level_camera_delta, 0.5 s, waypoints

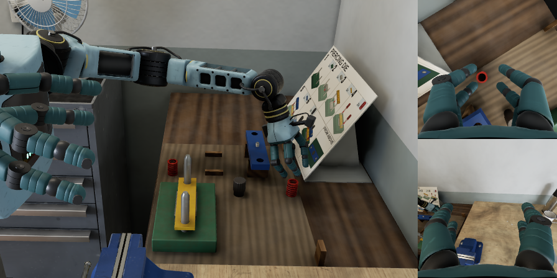R -114 204 371, 94 29 17, 16 4 -99, 112, tips 19 -66 131, 19 66 131, -19 66 131, -19 -66 131. L 234 602 952, 37 90 -25, -53 -1 -85, 35, tips 19 26 130, 19 -25 131, -19 -25 131, -19 25 131. Base. Camera 704, 2 48 87, 100 -3 0

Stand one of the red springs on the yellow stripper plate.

R500500500 L517501506499493496503t500501500i500499500m500499500r500502500 B500500500
